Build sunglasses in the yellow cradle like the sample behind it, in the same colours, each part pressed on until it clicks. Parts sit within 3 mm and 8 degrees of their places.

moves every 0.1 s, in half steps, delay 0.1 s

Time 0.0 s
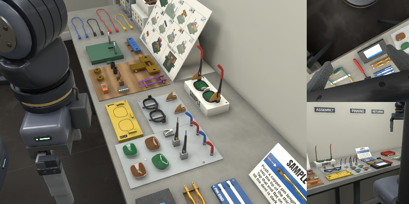C540 R470589317500600500489500599110e391509341

hold
B505501500
B518504500
B531507500
B535508500
B527506500
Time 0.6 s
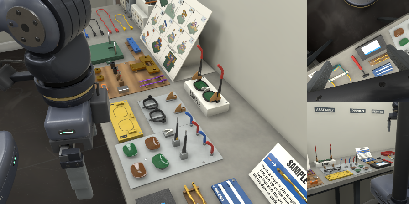C540 R481589320500600500489500599110e402509345

hold
hold
hold
hold
hold
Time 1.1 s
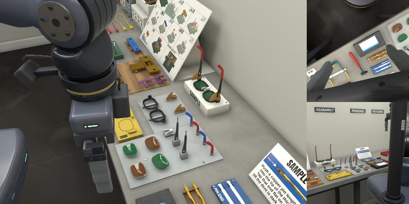C540 R483589321500600500489500599110e405509345

R500500500
hold
hold
R501508521500498500460
R505520546500498500460
R508530572500496500460
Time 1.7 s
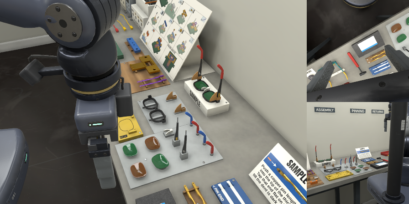C540 R484591326500600500488500599096e405509346

R510536589500494500460
R510540599500494500460
R510542601500494500460
R512542600501494498500
R512542600503494500500
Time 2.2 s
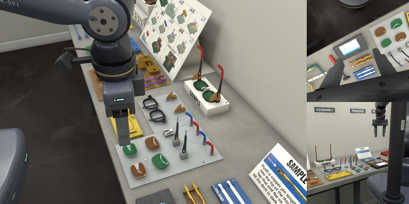C540 R487602352500600499482501598051e409510352

R510542599503494500500
R512542600500494500500
R510540601500494500500
R512542600503494500500
R512542600503494500500
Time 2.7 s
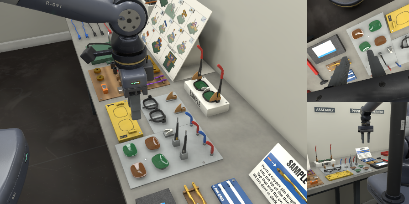C540 R490614380500600499477501597038e419514360

R512542600501494498500
R510542601501494498500
R512540600502494501500
R512540600502494501500
R512540600501494498500
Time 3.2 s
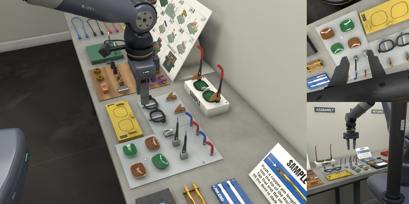C540 R493626407499600499471501596038e430522374

R510540599501494498500
R511542597501494498500
R512544593503494500500
R513548588503494500500
R516560571
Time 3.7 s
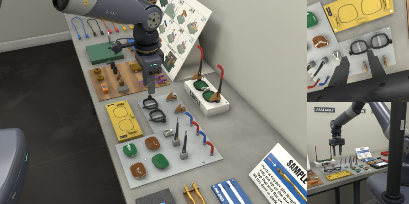C540 R496638434500600500466500594038e438535390

R519568547500498500500
R517560523
R513542510
R506520502
R501504498
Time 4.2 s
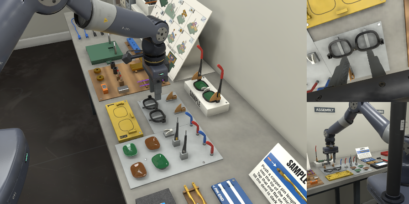C540 R500652441500600499465500594038e445546398

R498498496
hold
R498502496
R495518491
R491536485
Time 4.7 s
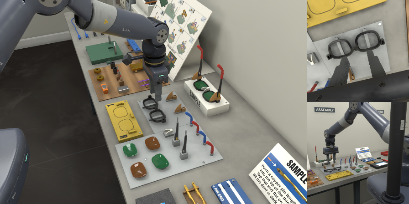C540 R500654441500600500465500594038e445547397

R494542485
R496540489
R496534495
R497528498
R498516499
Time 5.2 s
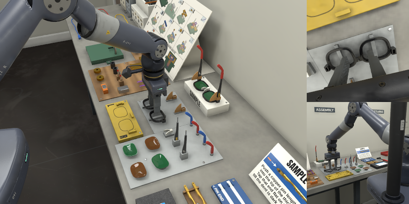C540 R499664439500600500465500594038e448551399

hold
hold
R498498496501500498462
hold
R498498499500500500500
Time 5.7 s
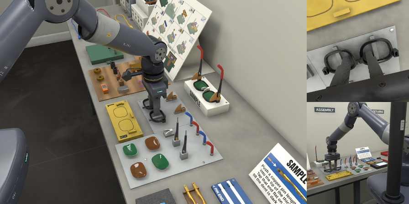C540 R499665438500600500465500594026e448551399

hold
hold
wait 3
R498496496
hold
hold
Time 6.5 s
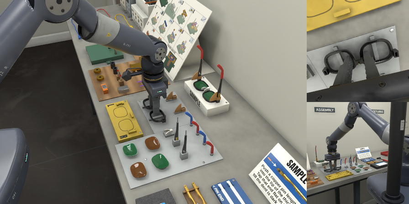C540 R499665438500600500465500594025e448551399

hold
R495482496
R489466494
R473470489
R455484483
R434490474
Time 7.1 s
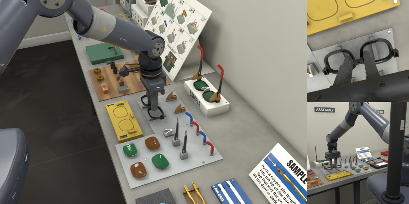C540 R495660437500600500465500594025e444544397

R416494468
R414498467
R425502473
R447508480
R470514487
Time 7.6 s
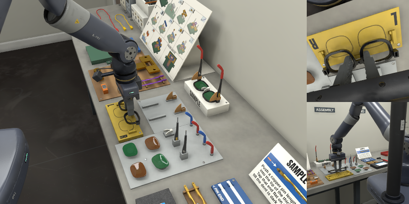C540 R475660430500600500465500594025e435535394

R489510494
R497504498
hold
hold
R500502497
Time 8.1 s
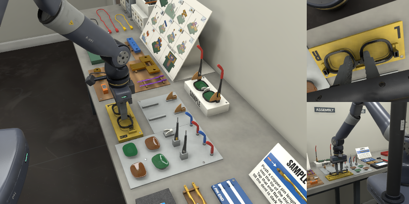C540 R473662429500600500465500594025e435535395

R501506498501500498500
R501510498
R498510499
R498508499
R498506499
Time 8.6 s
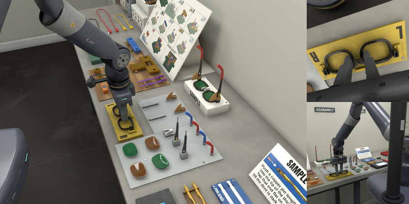C540 R473664429501600500465500594025e436536396

hold
R500500497500500500513
hold
hold
hold
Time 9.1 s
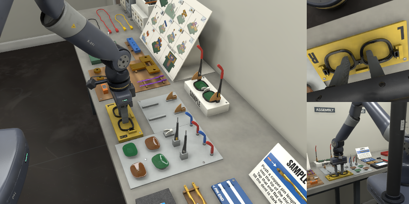C540 R473665429501600500465500594038e436537396

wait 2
R498480496
R498462493500498500517
R501466486500486500500
R503480480500474500500
R504490472500468500500
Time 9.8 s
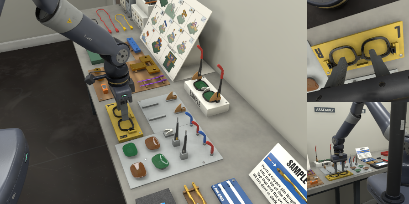C540 R473659427501600500459500591055e434533392

R504494468500466500500
R506496469500464500500
R506496469500462500500
R504496468500462500500
R506494466500464500500
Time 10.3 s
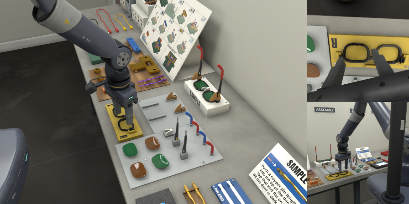C540 R475658419500600500431500572055e435531388

R506494466500464500500
R506496466500462500500
R504496468498462499500
R504496468498464499500
R504496468500464500500
